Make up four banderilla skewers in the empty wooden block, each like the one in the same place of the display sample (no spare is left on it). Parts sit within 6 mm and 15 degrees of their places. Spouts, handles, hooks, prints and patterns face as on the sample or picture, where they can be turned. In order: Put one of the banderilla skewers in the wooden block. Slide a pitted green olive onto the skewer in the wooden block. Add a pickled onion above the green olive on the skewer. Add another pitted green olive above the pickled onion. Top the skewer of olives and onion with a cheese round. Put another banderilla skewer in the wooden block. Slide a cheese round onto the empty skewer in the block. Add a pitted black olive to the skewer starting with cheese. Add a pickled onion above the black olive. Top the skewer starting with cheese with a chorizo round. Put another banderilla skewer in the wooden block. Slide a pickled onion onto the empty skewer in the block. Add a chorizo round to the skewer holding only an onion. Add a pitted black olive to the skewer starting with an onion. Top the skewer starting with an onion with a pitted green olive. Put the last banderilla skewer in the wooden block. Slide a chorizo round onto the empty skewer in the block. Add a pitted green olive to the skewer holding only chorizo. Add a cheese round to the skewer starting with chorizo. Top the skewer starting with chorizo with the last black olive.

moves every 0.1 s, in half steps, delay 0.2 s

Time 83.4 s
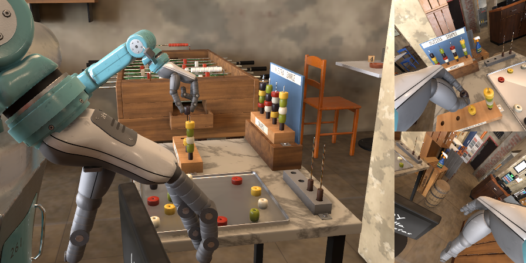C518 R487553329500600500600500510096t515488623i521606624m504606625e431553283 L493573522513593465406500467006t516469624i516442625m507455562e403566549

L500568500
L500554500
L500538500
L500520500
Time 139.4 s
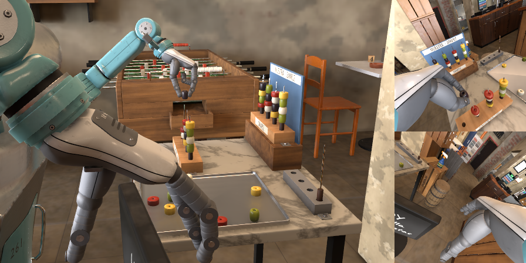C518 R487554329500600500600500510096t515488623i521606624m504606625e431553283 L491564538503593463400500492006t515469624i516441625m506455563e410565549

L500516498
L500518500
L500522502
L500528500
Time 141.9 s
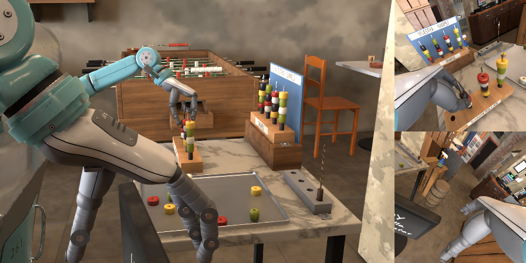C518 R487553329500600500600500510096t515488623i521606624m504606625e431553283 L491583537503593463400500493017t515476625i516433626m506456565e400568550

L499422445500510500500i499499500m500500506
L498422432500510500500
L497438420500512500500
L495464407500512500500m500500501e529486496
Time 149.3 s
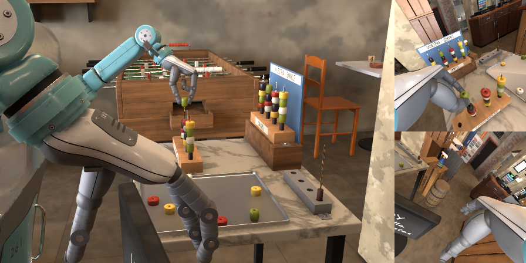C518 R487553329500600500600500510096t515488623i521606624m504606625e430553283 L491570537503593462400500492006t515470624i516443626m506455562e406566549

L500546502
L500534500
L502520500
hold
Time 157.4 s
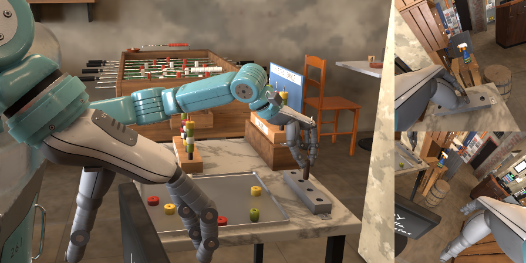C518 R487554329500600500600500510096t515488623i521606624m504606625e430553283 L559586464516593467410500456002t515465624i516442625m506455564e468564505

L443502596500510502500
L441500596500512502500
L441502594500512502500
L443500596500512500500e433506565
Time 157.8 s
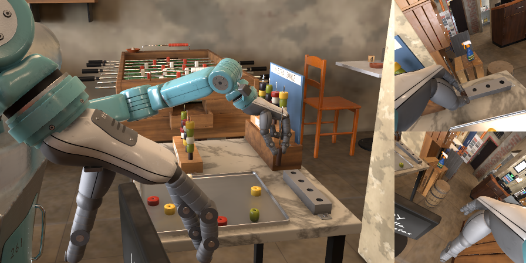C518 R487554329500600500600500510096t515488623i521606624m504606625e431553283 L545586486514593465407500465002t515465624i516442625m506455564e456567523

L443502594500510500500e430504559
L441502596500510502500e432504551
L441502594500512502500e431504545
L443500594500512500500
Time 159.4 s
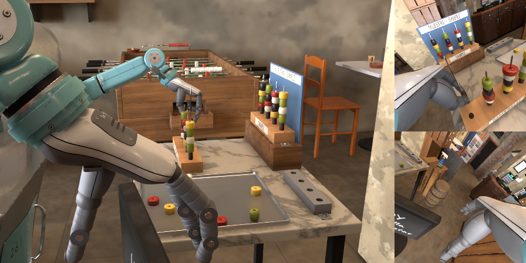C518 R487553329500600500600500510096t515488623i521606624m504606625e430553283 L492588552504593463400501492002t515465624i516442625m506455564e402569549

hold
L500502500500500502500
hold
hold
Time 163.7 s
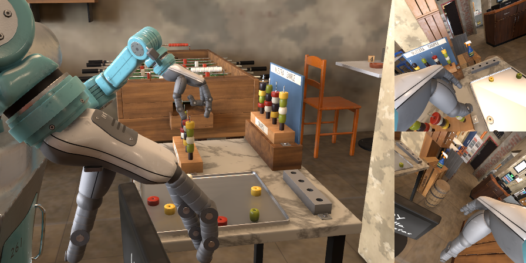C518 R487553329500600500600500510096t515488623i521606624m504606625e430553283 L500570489513593465405501467029t515484624i515423625m507457574e428565543

L521546402500490502500
L520548404498490502500
L518548404498490500500
L518550404500492500500e573506438
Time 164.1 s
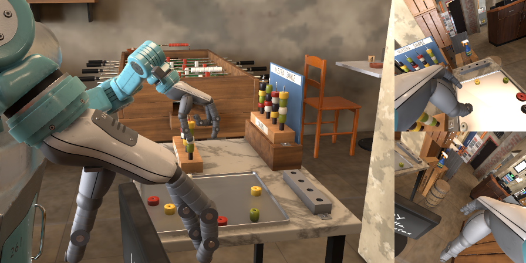C518 R487554329500600500600500510096t515488623i521606624m504606625e430553283 L504579468514593466408500460029t515484624i515423625m507457574e444566534

L518550404500492500500e569506433
L520548404500490500500e570510423
L520550408500490500500e562516421
L516548424500492498500e547518434
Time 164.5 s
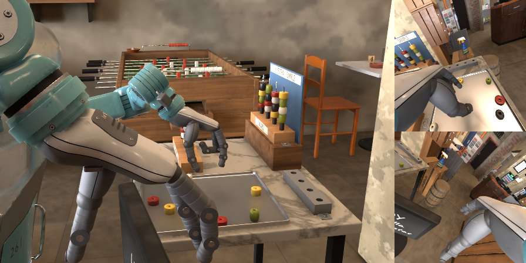C518 R487554329500600500600500510096t515488623i521606624m504606625e431553283 L508588451516593467411500455029t515484624i515423625m507457574e459567520

L510544443e531518451
L507530469
L502514488
hold
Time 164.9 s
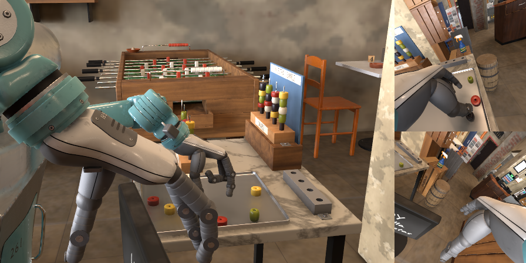C518 R487554329500600500600500510096t515488623i521606624m504606625e431553283 L511598436518593468413500451029t515484624i515423625m507457574e466571509

hold
hold
L504510493t500497500i500503500
L507520487t500495500i500505500
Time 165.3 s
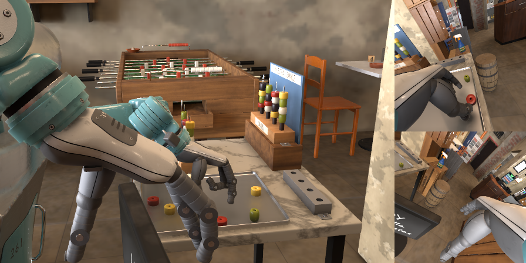C518 R487553329500600500600500510096t515488623i521606624m504606625e431553283 L511599436519593468413501451029t515484624i515423625m507457574e466571509

L509530488i500505500
L506532491t500496500i500505500
L503526495t500497500i500505500
L500518498t500497500i500505500
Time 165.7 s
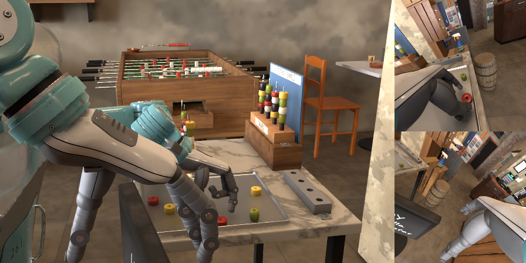C518 R487554329500600500600500510096t515488623i521606624m504606625e431553283 L512604433518593468413500451022t515479624i515428625m507457574e467574507

L500510500t500497500i500505500
Lt500497500i500505500
Lt500497500i500505500
Lt500497500i501505500
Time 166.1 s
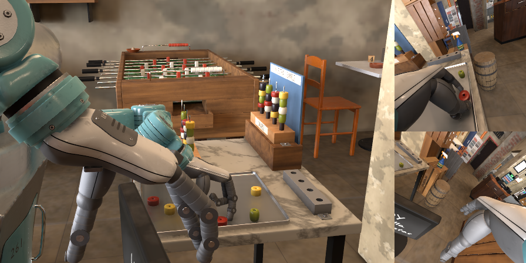C518 R487554329500600500600500510096t515488623i521606624m504606625e431553283 L512606433519593468413500451015t515476624i515434625m507457574e467576507

Lt500499500
Lt500494499i501507498m500500499
Lt501486497i502513496m500500497
Lt502480494i503518493
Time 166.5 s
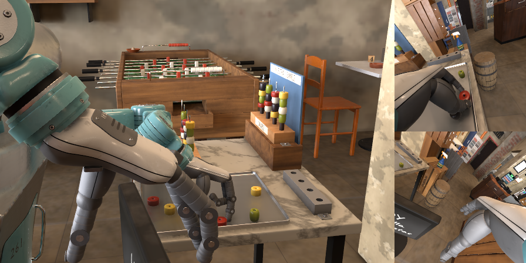C518 R487554329500600500600500510096t515488623i521606624m504606625e431553283 L512606433519593468413500451013t515475624i516437626m507457574e467576507

Lm500500497
Lt502481494i502519493m500500497
Lt502481495m500500497
L500488502m500500497
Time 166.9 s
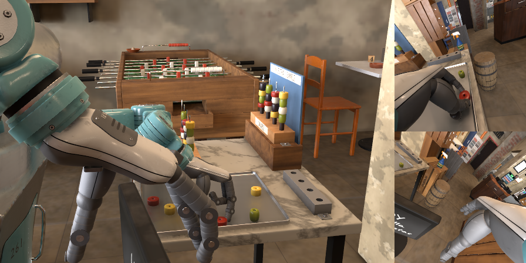C518 R487554329500600500600500510096t515488623i521606624m504606625e431553283 L512606433519593468413500451010t515473624i516438625m507457570e467576507

L499468506m500500497
L495450525500504500500
L490442555500508502500m500500497e470468553
L485440579500510502500e454468574
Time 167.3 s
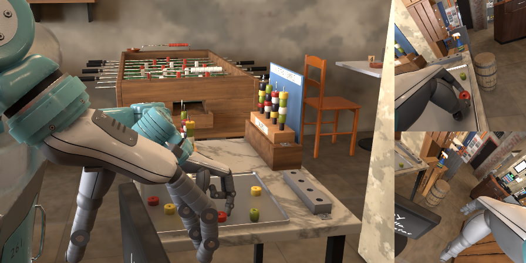C518 R487554329500600500600500510096t515488623i521606624m504606625e431553283 L511599436518593467412500453010t515473624i515438625m507457566e466573509

L481442588500510500500e442474580
L480444592500510500500m500499498
L482446594500510500500
L482446596500510500500
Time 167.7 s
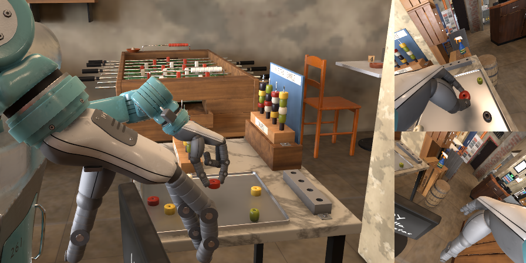C518 R487554329500600500600500510096t515488623i521606624m504606625e430553283 L508588452516593466409500459011t515473624i515438625m507456564e455568524

L482446596500510500500
L482446594500510500500
L482446594500510500500
L482450596500510500500
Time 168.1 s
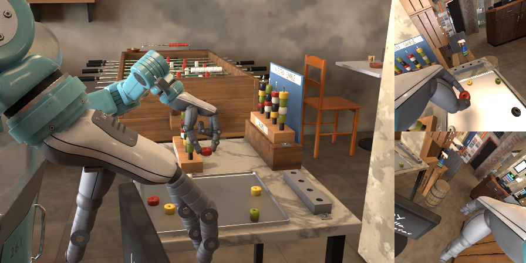C518 R487554329500600500600500510096t515488623i521606624m504606625e430553283 L505577472513593465406500465011t515473624i515438625m507456563e440566537

L481454598500510500500e434490531
L481460600502510502500e437494527
L480466602502510500500e440496522
L480476604500510500500
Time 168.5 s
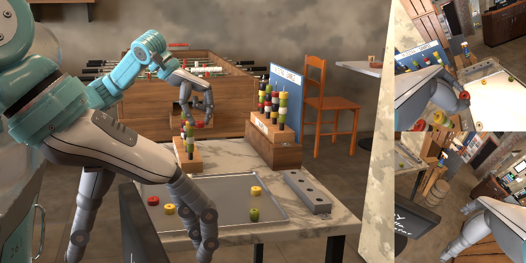C518 R487554329500600500600500510096t515488623i521606624m504606625e431553283 L500567495510593464404500473011t515473624i515438625m507456563e427564544

L477482608500510500500
L479488608502510500500
L479492608502512500500
L479492608500512500500
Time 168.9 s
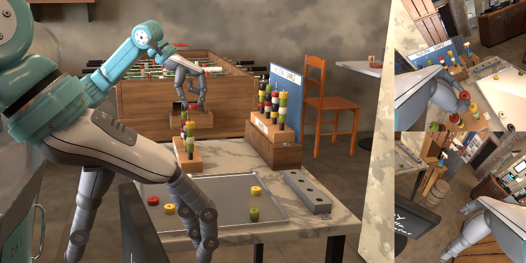C518 R487554329500600500600500510096t515488623i521606624m504606625e430553283 L496563518507593463402500480011t515473624i515438625m507456563e416565547

L479492608500510500500
L480494606502510500500
L480494606502510500500
L479500598502508500500
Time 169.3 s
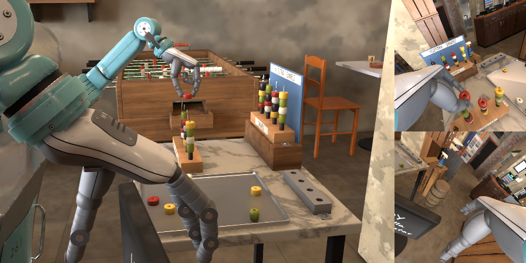C518 R487554329500600500600500510096t515488623i521606624m504606625e430553283 L492561537505593462401500487011t515473624i515438625m507456563e412565548

L483506582502506500500
L488510555502504500500
L497510526
L500506508
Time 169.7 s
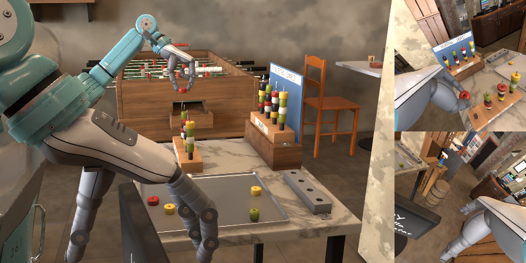C518 R487554329500600500600500510096t515488623i521606624m504606625e430553283 L489562555503593462400500492011t515473624i515438625m507456563e415564548

hold
hold
hold
L499508485
L500514473
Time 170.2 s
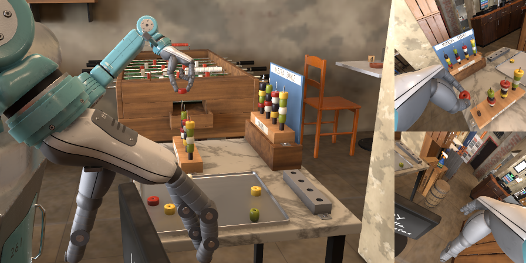C518 R487554329500600500600500510096t515488623i521606624m504606625e430553283 L489563556503593463400500492011t515473624i515438625m507456563e415564548

L499518475
L499518487
L499518496
L500520498
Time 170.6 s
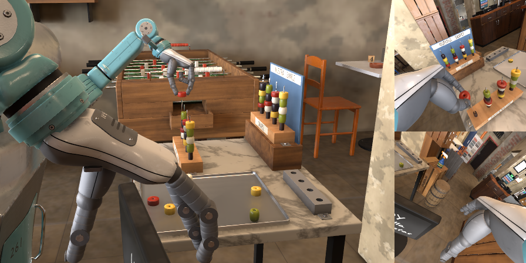C518 R487554329500600500600500510096t515488623i521606624m504606625e430553283 L489566552503593463400500492011t515473624i515438625m507456563e411566549

L500524500
L500532502
L502552502
L502570500
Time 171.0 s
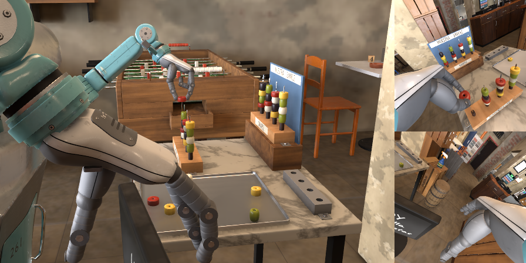C518 R487553329500600500600500510096t515488623i521606624m504606625e430553283 L488570551504593463400501492011t516473624i515438625m507456563e407567549

L500580500
L500580502
L500576502
L500570500
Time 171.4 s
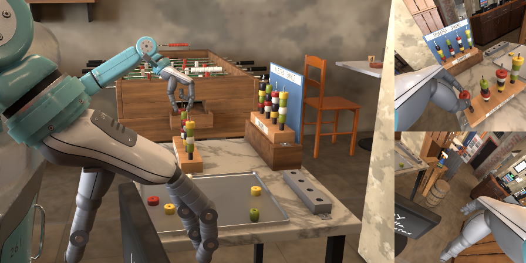C518 R487554329500600500600500510096t515488623i521606624m504606625e430553283 L489584551504593463400501492011t516473624i515438625m507456563e400568550

L500554500
L500540500
hold
L500514500
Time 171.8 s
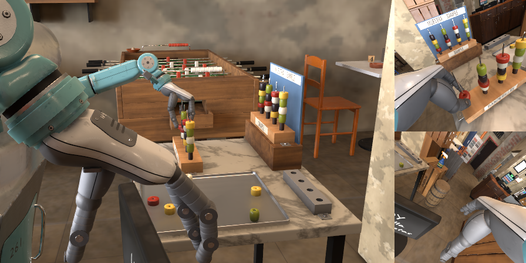C518 R487554329500600500600500510096t515488623i521606624m504606625e430553283 L489593551503593463400501492011t516473624i515438625m507456563e397568549

hold
hold
L502506500t501490497i502509497
L502502500t499500500i500501500
L500500500t500501500i500499500
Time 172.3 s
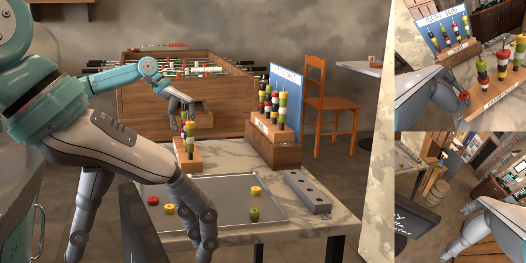C518 R487554329500600500600500510096t515488623i521606624m504606625e430553283 L489594551503593463400501492011t516473624i515438625m507456563e396568549

L500500500t500501500i500499500
L500498500t500501500i500498500
L501496504t500502500i500498500
L498490520t500508500i500489500m500501504
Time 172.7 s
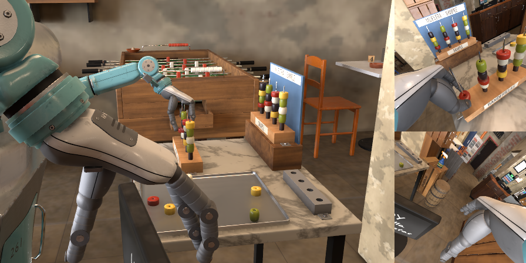C518 R487554329500600500600500510096t515488623i521606624m504606625e430553283 L489594551503593463400500492015t516475624i515436625m507456563e397568549

L501484535t500506500i500490500m500502507
L523482536t499503500i500493500m499501508
L550482523m499500506e570510498
L575490493500498500500m500499504e579504494
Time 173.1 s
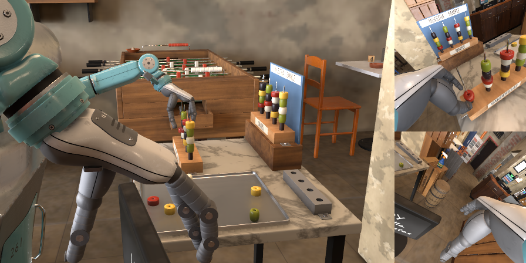C518 R487553329500600500600500510096t515488623i521606624m504606625e430553283 L490591557503593463400500492025t516481624i515426626m507457569e402569549

L589496466m500499503
L595504447
L593506440500498500500
L584504430500496500500
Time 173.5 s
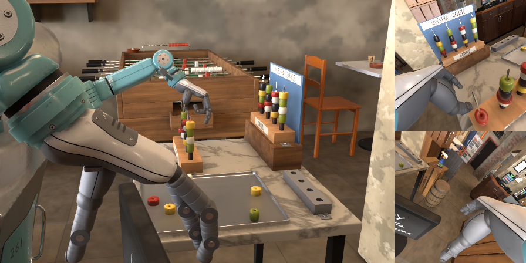C518 R487553329500600500600500510096t515488623i521606624m504606625e430553283 L505590553503593462400500492025t515481624i515425626m506456573e418570547

L572504419
L556504408
L540506400500498500500
L524506395
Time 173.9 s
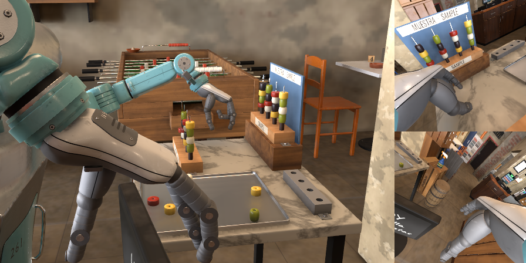C518 R487553329500600500600500510096t515488623i521606624m504606625e430553283 L521591538504593462401500490025t515481624i515425626m506456574e430571543

L513506390500498498500
L507506391500498500500e511500494
L507506391500498500500e521496490
L507506389500498500500e528498485
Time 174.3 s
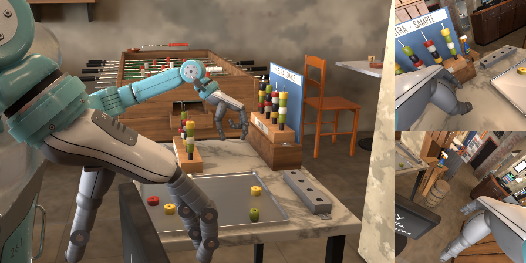C518 R487553329500600500600500510096t515488623i521606624m504606625e430553283 L526592515504593463401500488025t515481624i515425626m506456574e433572542

L507506389
L507504389498498500500
L507506391
L509506391500498500500
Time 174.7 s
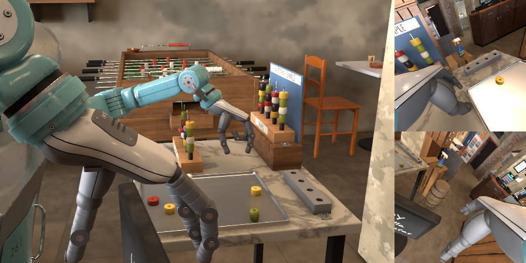C518 R487554329500600500600500510096t515488623i521606624m504606625e430553283 L527593490505593463401500487025t515481624i515425626m506456574e440572538

L507504391500498500500e553496460
L507504389500498500500e555494454
L507506391500498500500e556496448
L507508389e555498442
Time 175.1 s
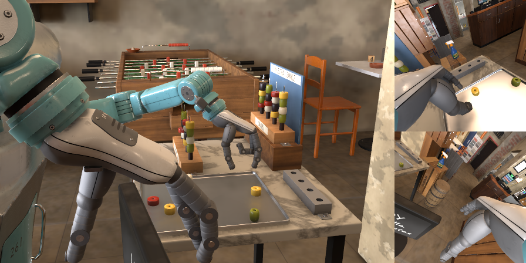C518 R487554329500600500600500510096t515488623i521606624m504606625e430553283 L528594470505593463401500486025t515481624i515425626m506456574e451572529

L508510393498498500500e554498438
L507514409
L504518431500498500500
L502516462
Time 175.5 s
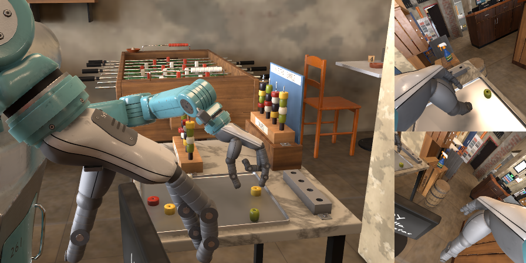C518 R487554329500600500600500510096t515488623i521606624m504606625e430553283 L530596445506593463401500484025t515481624i515425626m506456574e461572517

L501510484
hold
hold
hold
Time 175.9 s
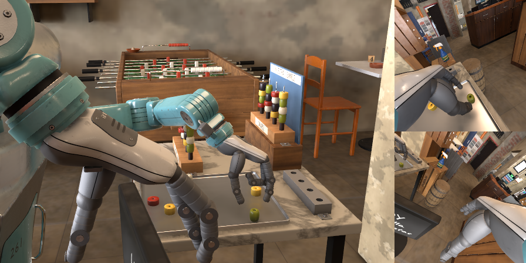C518 R487553329500600500600500510096t515488623i521606624m504606625e430553283 L530598440506593463401500483025t515481624i515425626m506456574e464573513

L499508494t500495500i500505500
L501518486
L503526484t500495500i500505500
L504528489t500496500i500505500
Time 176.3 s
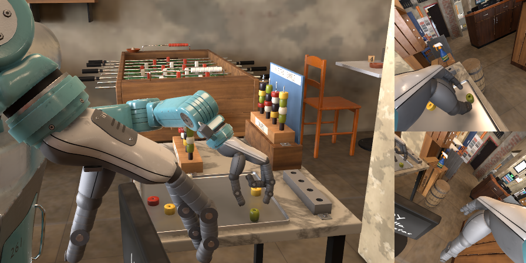C518 R487553329500600500600500510096t515488623i521606624m504606625e430553283 L530600439506593463401500484020t515478624i515429626m506456574e464574513

L501524494t500496500i500505500
L500518498t500496500i500506500
Lt500496500i500506500
Lt500496500i500506500
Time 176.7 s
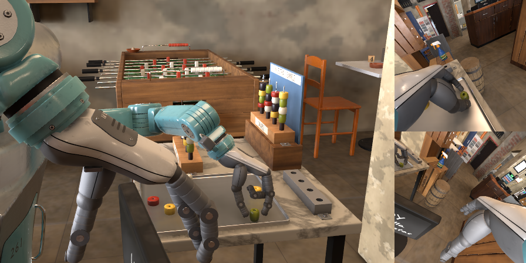C518 R487554329500600500600500510096t515488623i521606624m504606625e430553283 L530605437506593463401500484013t515473624i516435626m506456574e464576512

Lt499496500i500506500
Lt499500500i500502500
Lt501495499i501506498m500500499
Lt502490497i502510496m500500497
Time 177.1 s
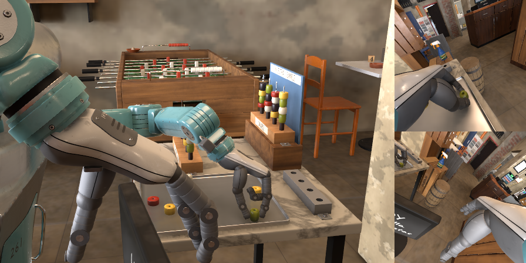C518 R487554329500600500600500510096t515488623i521606624m504606625e430553283 L531605437506593463401500484008t515471625i515439626m506456574e464577512

Lt502486496i502512495
Lm500500497
Lt501487496i501512496m500500497
Li502512496m500500497
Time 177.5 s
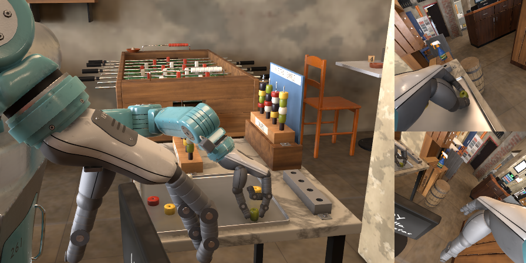C518 R487554329500600500600500510096t515488623i521606624m504606625e430553283 L531605437506593463401500484005t515469624i516441625m506456571e464577512

Lm500500497
L499490504
L496470507m500500497
L492456527
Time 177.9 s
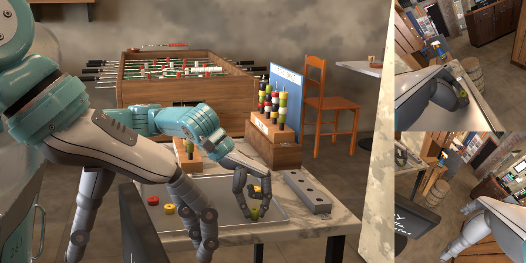C518 R487554329500600500600500510096t515488623i521606624m504606625e430553283 L530604437506593463401500484005t515468624i516441625m506456567e464576512

L486452558t502488497m500500497e472474543
L478456585e456476562
L475462597m500499498e447484566
L475466599e444490564
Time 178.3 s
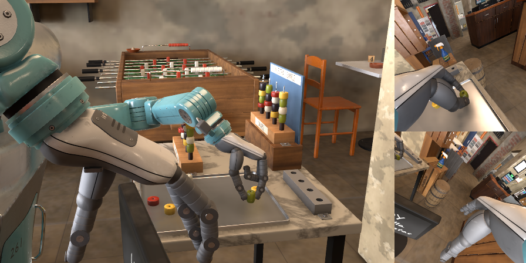C518 R487553329500600500600500510096t515488623i521606624m504606625e430553283 L528595448506593463401500483005t515468624i516441625m506456564e459572520

L475468599e440490559
L474468601
L474468603
L474468601
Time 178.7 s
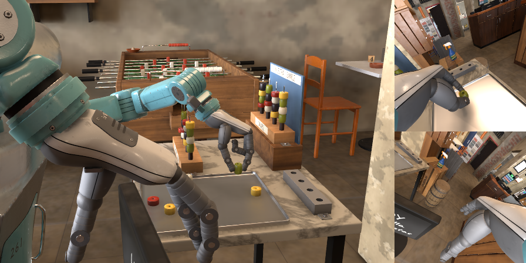C518 R487553329500600500600500510096t515488623i521606624m504606625e430553283 L523589469506593463401500484006t516468624i516441625m506455563e447570532

L474468601
L474468601
L474468601
L474468601
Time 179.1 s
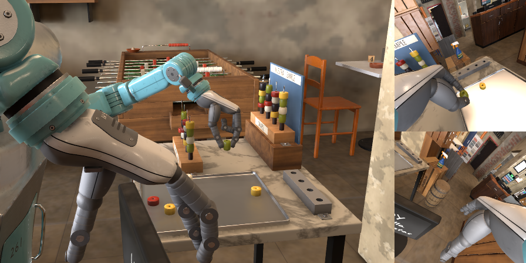C518 R487554329500600500600500510096t515488623i521606624m504606625e430553283 L517581493506593463401500484006t516468624i516441625m506455563e435569541

L474468601
L473468600e454488517
L473468599
L471468600
